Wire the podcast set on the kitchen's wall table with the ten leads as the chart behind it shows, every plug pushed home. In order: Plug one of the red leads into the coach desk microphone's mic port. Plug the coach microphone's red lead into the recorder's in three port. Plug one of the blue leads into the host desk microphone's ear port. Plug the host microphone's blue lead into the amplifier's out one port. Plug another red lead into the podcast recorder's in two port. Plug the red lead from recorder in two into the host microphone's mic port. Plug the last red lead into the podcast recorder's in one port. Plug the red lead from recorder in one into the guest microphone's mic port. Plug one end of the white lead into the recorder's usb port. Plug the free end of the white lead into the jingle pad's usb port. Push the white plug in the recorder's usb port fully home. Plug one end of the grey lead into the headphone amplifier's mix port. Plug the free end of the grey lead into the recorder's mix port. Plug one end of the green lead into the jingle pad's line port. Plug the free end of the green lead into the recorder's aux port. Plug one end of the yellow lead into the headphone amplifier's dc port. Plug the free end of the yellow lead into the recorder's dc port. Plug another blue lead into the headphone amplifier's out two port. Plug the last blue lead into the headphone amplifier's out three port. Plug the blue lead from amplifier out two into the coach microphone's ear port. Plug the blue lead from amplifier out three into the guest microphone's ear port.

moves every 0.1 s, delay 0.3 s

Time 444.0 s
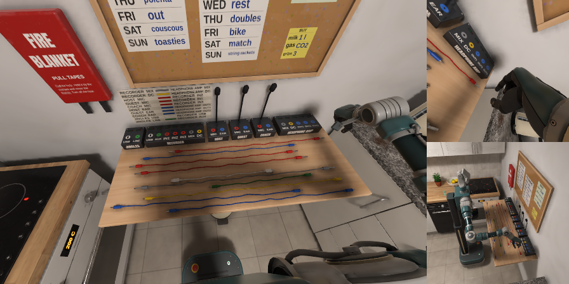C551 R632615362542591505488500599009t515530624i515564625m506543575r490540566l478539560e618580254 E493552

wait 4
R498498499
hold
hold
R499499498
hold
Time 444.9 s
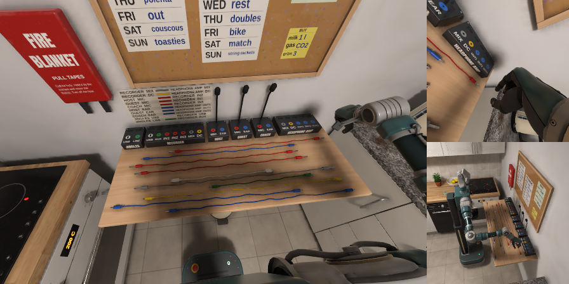C551 R632615362542591505489500599009t515530624i515564625m506543575r490540566l478539560e619579254 E493552

R499500499
R499503503
R498509508
R497517515499500500500
R496523520
R496527523
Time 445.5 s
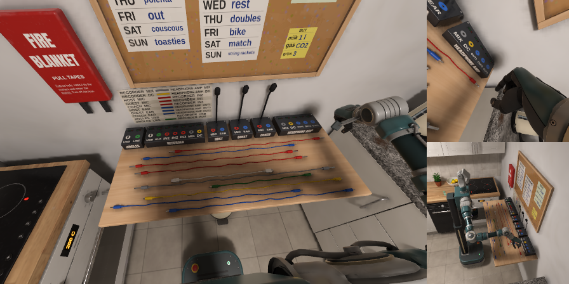C551 R632617364542591505489500599009t515530624i515564625m506543575r490540566l478539560e618581256 E493552

R496529521
R496529514
R497526508
R498520502
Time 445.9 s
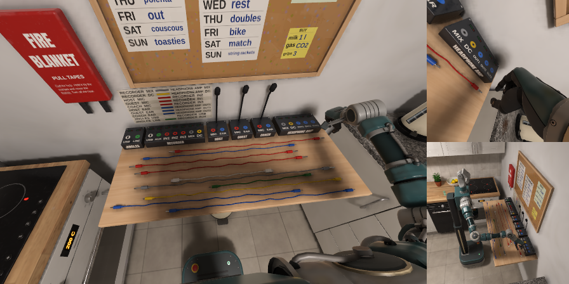C551 R631626372542591504489501599009t515530624i515564625m506543575r490540566l478539560e613586262 E493552

R499513500
hold
R499501498
R499499498
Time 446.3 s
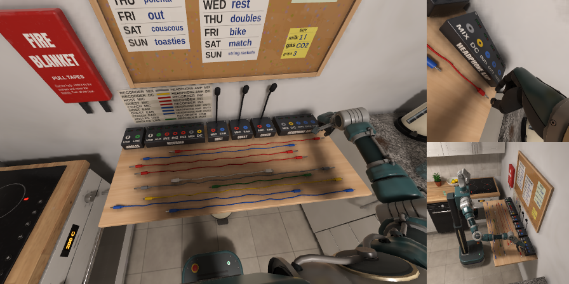C551 R630637375542591504489501599009t515530624i515564625m506543575r490540566l478539560e608593267 E493552

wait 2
R499500499
R498506500
R497513501500499501500
R497520502
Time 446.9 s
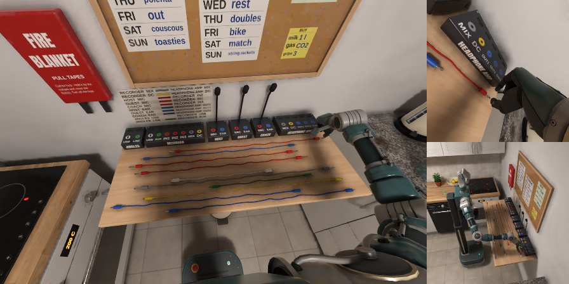C551 R631637375542591504489500599009t515530624i515564625m506543575r490540566l478539560e608593267 E493552

R497523502
R498521501
R498515500
R499509499
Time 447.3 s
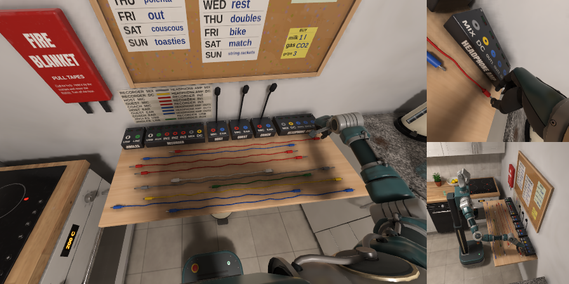C551 R630644376541591504488501599009t515530624i515564625m506543575r490540566l478539560e606596268 E493552

R498506498
hold
hold
R499502498500500500500
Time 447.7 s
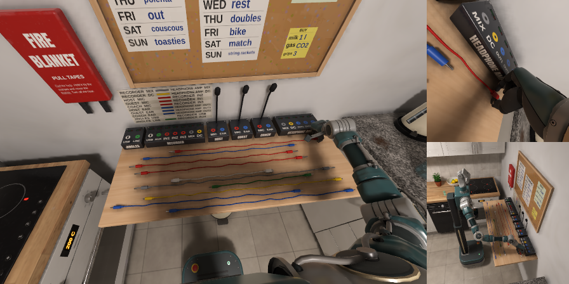C551 R630649377541591505488500599009t515530624i515564625m506543575r490540566l478539560e604597269 E493552

Rt501499501
Ri500501501
hold
Rt501502500i500499500
Rt501506500i501494500
hold
Rt501506500i501494500
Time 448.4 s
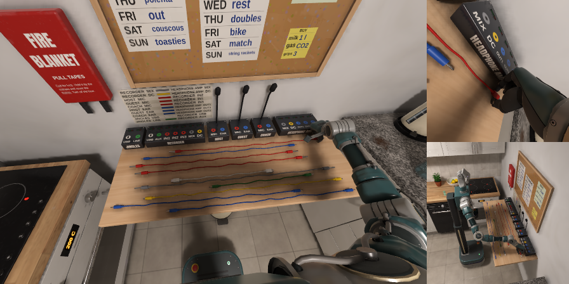C551 R630649377542591505488500599009t514530625i515563626m506543575r490540566l478539560e605598269 E493552

Rt500506500i501492500
R499503497t500502499i501495499
Rt501506498i502491497m500500499r500500499l501500499
Rt501510496i502488495m500500497r500500497l501500497
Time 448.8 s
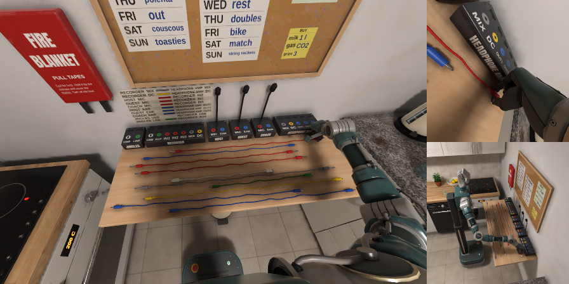C551 R630649377542591506488499599002t515535625i515561627m506543575r490540566l478539560e605598269 E493552

Rt502512496i503486495
Rt501511496m500500497r500500497
Rt501511496i502485495m500500497r500500497l501500497
Rm500500497
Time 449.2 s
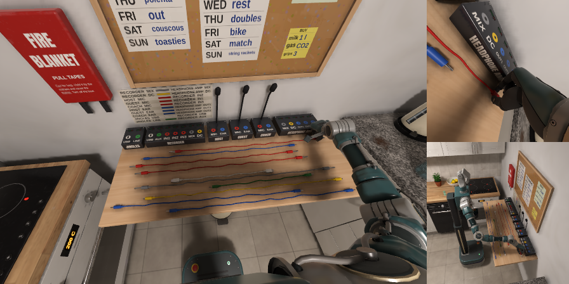C551 R630649377542591506488499599000t515536624i515560626m506543572r490540564l479539557e605598269 E493552

Rt501511497m500500497r500500497
Rm500500497r500501497l500500498
R499502497
R499500497m500500497r500501497l500501498
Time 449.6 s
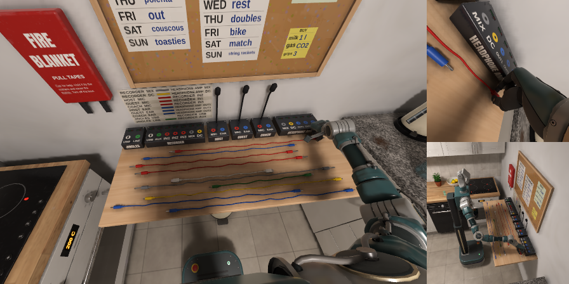C551 R630649377542591506488499599000t515536624i515560626m506544569r490540561l479539555e605598269 E493552

R499496497
R498491498500499500500m500500497r500501498l500501498
R496482499502497500500t501510497i502489496m500500497l500501499
R494476499503494501500t500507498i501492498m500501498r500502499
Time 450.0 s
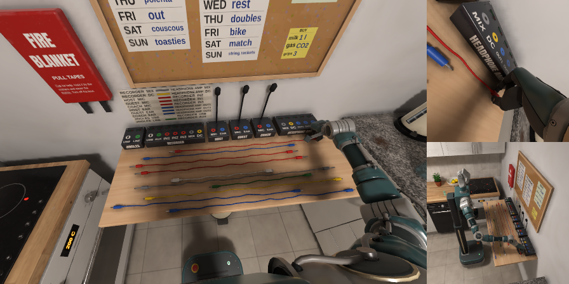C551 R630649377541591505488500599001t515536625i516559626m507544566r490541558l479540552e605597269 E493552

R491470500504491501500t501506498i501494498m500501500r500501501l500501501
R488469503505489501500m500500502l501500502
R483475509506488501500i501493498r500500502
R479485514506488502500m500500502
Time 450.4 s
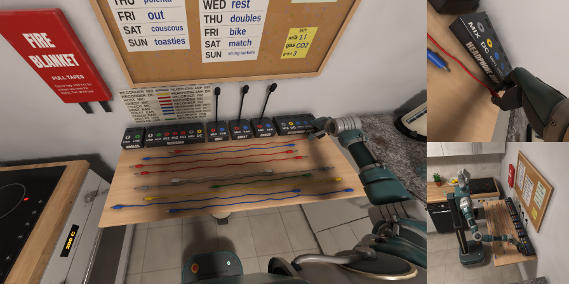C551 R628641377540591511481496598002t515535625i516559626m507545563r490542557l478541552e608594266 E493552

R478495517505490502500
R481503516504492501500
R487507510503494501500
R494506504
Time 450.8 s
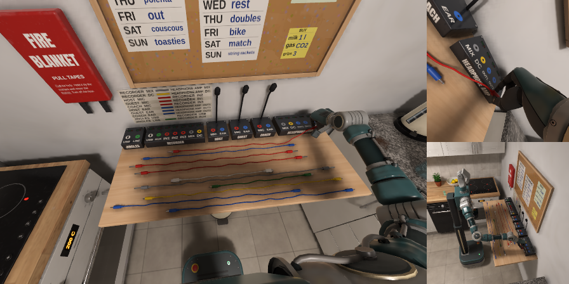C551 R620634383535590525466488593002t515535624i516559626m507544566r490542559l479541553e608593267 E493552

hold
R498501498
hold
hold
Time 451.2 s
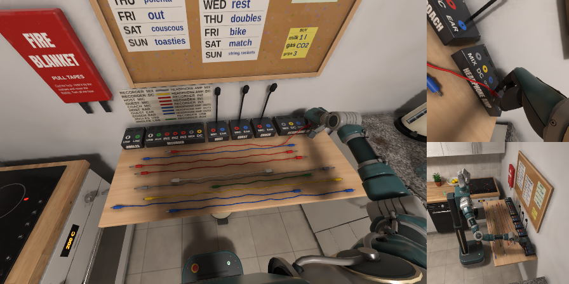C551 R617636387533590529461485591002t515535624i516559626m507545566r490542559l479541553e606595269 E493552

hold
R499502499501500500500t501505499i501494498m500499501r500499501l500499501
R499506500
R499508500m500500502
R499505500r500500501
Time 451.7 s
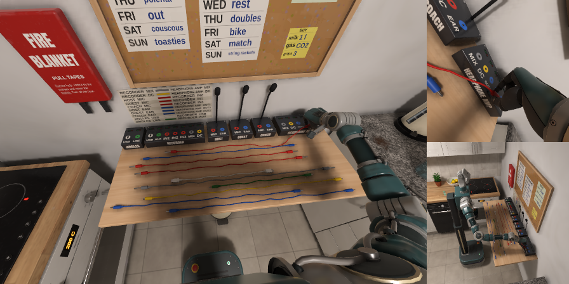C551 R617636386533590529461485591002t515535624i516559626m507545566r490542559l479541553e606595269 E493552

R499504499501501499500
R498506498501501498500i501495499
R498506498502501493500i501496499l500500501
R497507498504502488500
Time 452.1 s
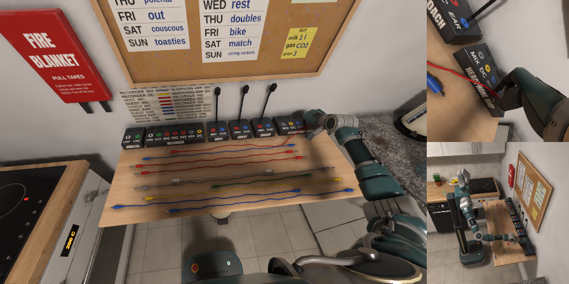C551 R617639387533590530461484591002t515534625i516558626m507544568r490541560l479540554e605596270 E493552

R496506497506503485500m500499501r500500501
R496506497506503484500t501505499
R497506497506502485500l501500501
R498505497505502487500t502504499
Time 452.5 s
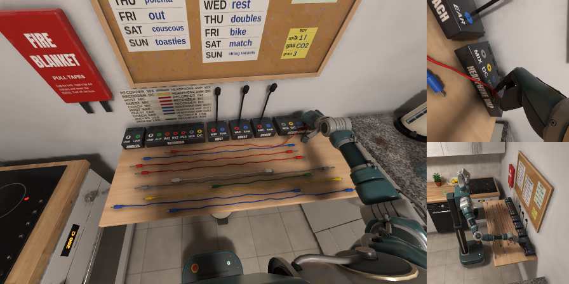C551 R617639388544583533461484591002t514535625i516559626m507544568r490541560l478540555e605598269 E493552

R499504497503502492500
hold
R500503498
hold
